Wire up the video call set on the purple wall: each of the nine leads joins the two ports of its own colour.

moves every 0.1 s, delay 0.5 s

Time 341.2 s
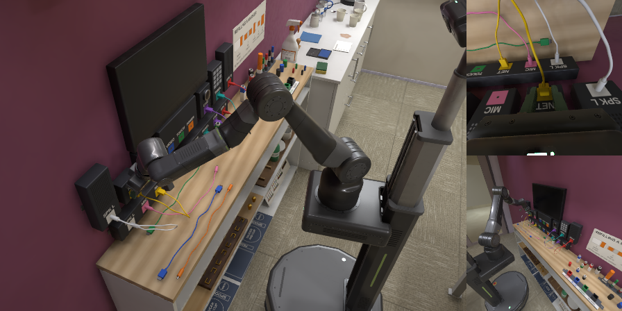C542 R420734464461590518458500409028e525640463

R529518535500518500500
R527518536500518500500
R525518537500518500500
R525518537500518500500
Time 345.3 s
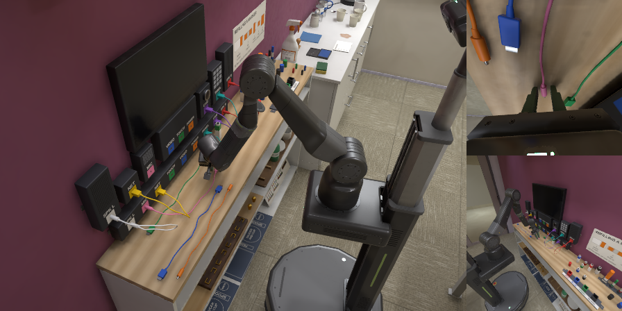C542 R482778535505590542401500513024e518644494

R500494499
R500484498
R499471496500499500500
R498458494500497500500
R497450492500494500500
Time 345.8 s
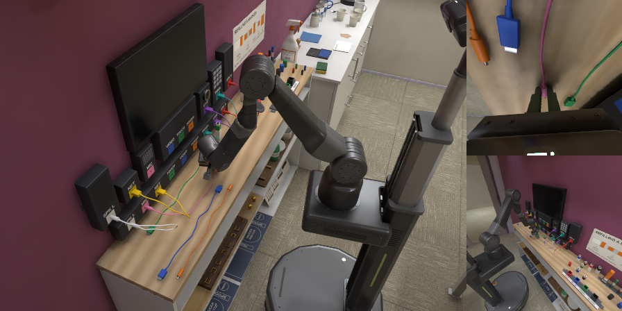C542 R482778535506590542401500513011e518644494

R496447490500489500500
R493448487500485499500
R491449482500483499500
R488452477500482500500
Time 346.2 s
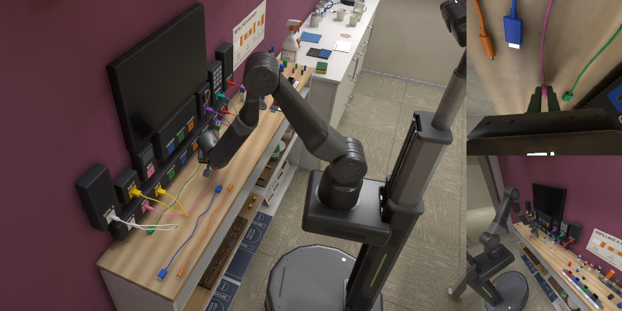C542 R482772534505590542401500513011e522640493

R485456471500482500500
R484460466500482500500
R483461464500482500500
R483464463499481500500
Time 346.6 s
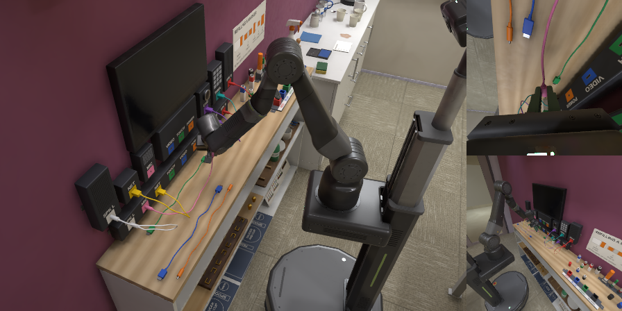C542 R479750530499591543400500497011e537627488

R482468464499481500500
R483473465500482500500
R484479465500482500500
R485485466500481500500
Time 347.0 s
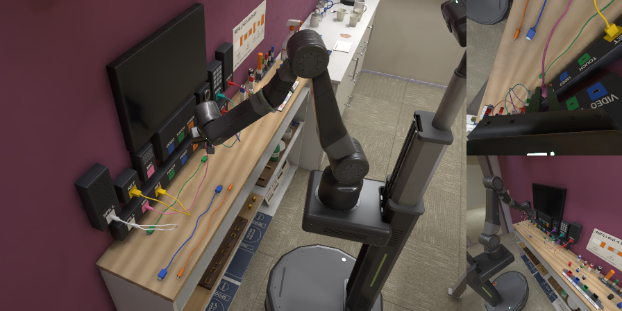C542 R473731517488590541404501471011e551620483

R485489467499481500500
R484494469499482500500
R481501471500481501500
R477514478500483501500
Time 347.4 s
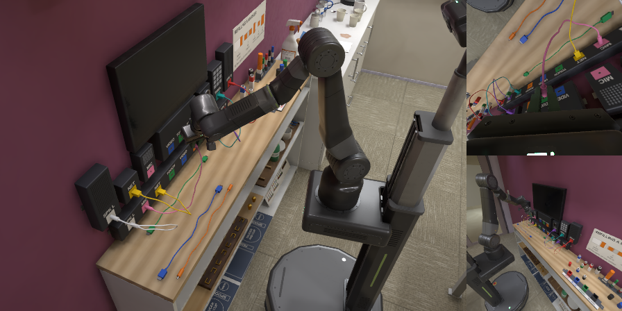C542 R465717502477591536416501446011e558617479

R473530488499485500500
R472540497499488500500
R475541503500492500500
R482535505500495501500
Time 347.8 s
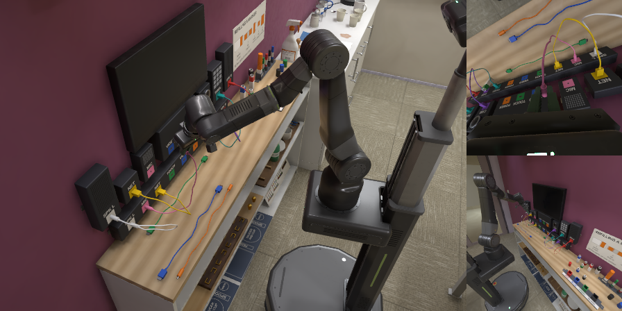C542 R458712487469591528434501425011e558617476

R488527505
R495517503
R499507501500500500500
hold
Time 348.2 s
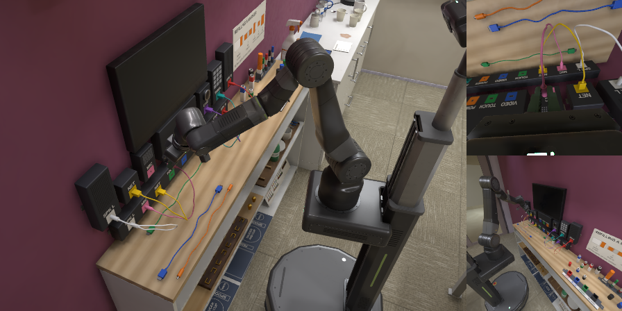C542 R447723481463591520453500412011e547623473

hold
R501499501
hold
R501499502
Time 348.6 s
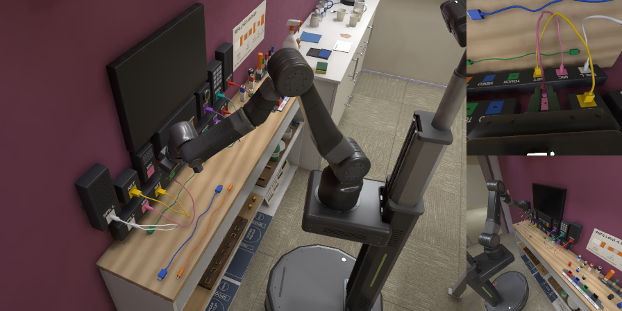C542 R441735482462591518457500410011e537628472

hold
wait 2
R497499503500500501500
R492498506
R489499507500499501500
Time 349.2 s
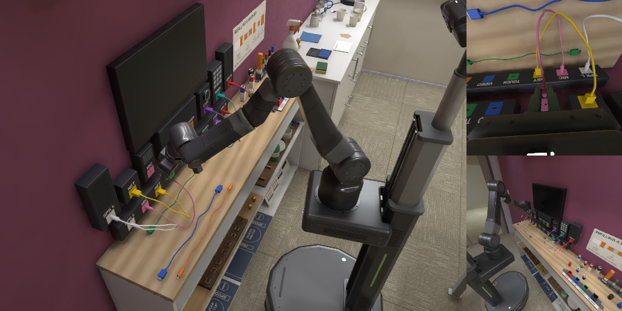C542 R440736483462591518457500410011e537629472

R490499506
R494499504500500501500
R497499502
R497499502
R496499503
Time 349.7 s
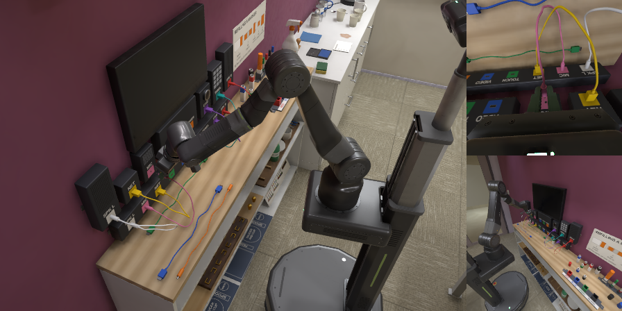C542 R438736484461590518457500410011e536629473

R494499504
R491499505
R487499507
R484499509
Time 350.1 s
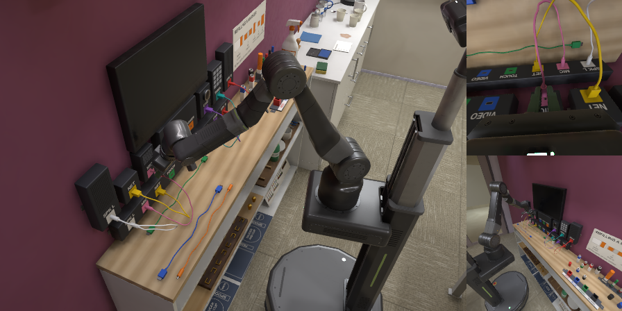C542 R435736486461590518458500409011e534631474

R487499507
R489499506
R494499503
R498499501
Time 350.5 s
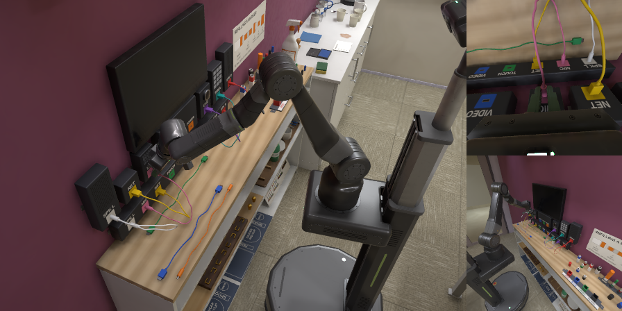C542 R431736487461590518458500409011e531632474

R499499501
hold
hold
R500499502
